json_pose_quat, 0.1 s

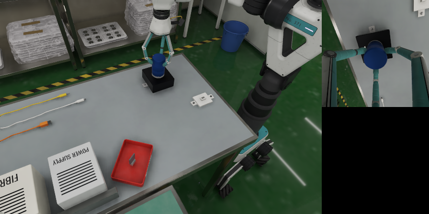R 451 -323 128, 0 0 -100, 76 65 0, 50, tips 0 -31 198, 26 16 199, -27 18 199. Base. Camera 900 269 729, -40 -49 -78, -81 58 5
{"arm": {"position": [0.451, -0.323, 0.128], "rotation": [0.001, -0.418, -0.908, -0.002], "gripper": 0.050, "thumb": [0.000, -0.031, 0.198], "index": [0.026, 0.016, 0.199], "middle": [-0.027, 0.018, 0.199]}, "base": [0.000, 0.000, 0.000]}

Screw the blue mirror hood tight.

{"arm": {"position": [0.450, -0.324, 0.129], "rotation": [0.001, -0.659, -0.752, -0.002], "gripper": 0.035, "thumb": [0.000, 0.005, 0.186], "index": [-0.018, -0.010, 0.178], "middle": [0.018, -0.011, 0.178]}}
